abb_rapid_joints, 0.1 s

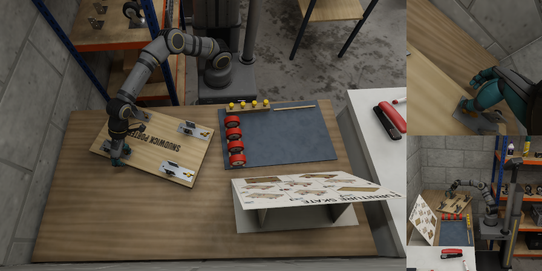R joints 68 44 41 67 -25 41 -7, 518 -378 56, 0 0 -100, 91 -42 0, 38, tips 14 13 105, 20 63 105, 6 63 105. Torso joints 410. Base. Camera 842 -33 890, -44 -4 -90, 1 100 -5
MoveAbsJ [68.1,44.5,41.4,67.3,-24.6,41.2,-6.6], vmax, fine, tool0;
g_MoveTo 37.7;
Set_thumb [14.5,12.7,105.0];
Set_index [20.1,62.9,105.0];
Set_middle [5.6,63.2,105.4];
Set_torso [409.7];
Set_base [0.0,0.0,0.0];

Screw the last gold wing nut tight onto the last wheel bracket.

MoveAbsJ [67.9,44.9,41.5,66.7,-24.6,41.4,-6.9], vmax, fine, tool0;
g_MoveTo 20.5;
Set_thumb [15.0,19.2,104.0];
Set_index [20.0,63.5,105.3];
Set_middle [5.6,63.3,105.4];
Set_base [0.1,0.0,0.0];
